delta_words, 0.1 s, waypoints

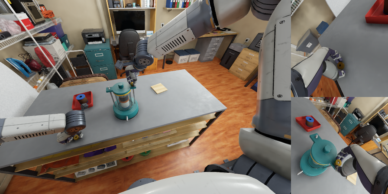R -74 339 449, -1 100 -1, -57 0 83, 17, tips 13 30 124, 24 62 125, 5 63 125, -10 42 56, -22 41 51. L -392 550 227, 0 100 0, 100 0 0, 32, tips 15 -23 125, 24 -70 125, 6 -70 125, -10 -40 66, -21 -39 60. Base. Camera 567, 0 71 70, 100 0 0

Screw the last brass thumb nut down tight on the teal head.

R near 1 cw 33 close 15t504524491i498489496m500485494r500500500l500500500 L right 0 cw 1 close 1t500500500i500499500m500499500r500500499l500500500 B500500500
